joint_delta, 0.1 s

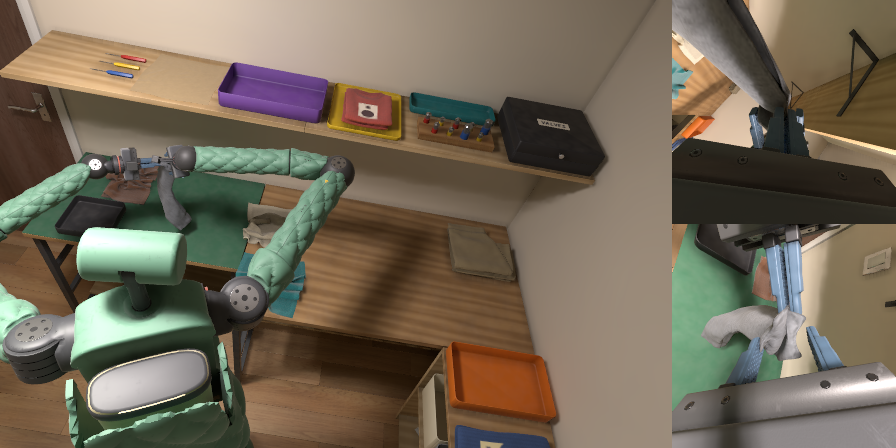R joints 109 51 -102 124 58 -58 -15, 775 -121 410, 70 28 -66, 66 7 74, 57. L joints 74 38 -71 104 128 -28 70, 793 -81 411, 10 -99 -13, 48 -7 87, 4. Torso joints 698. Base. Camera -576 -111 1547, 60 -33 -73, -34 -93 15

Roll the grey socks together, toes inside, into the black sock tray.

L500500500500500500499498 B500500500
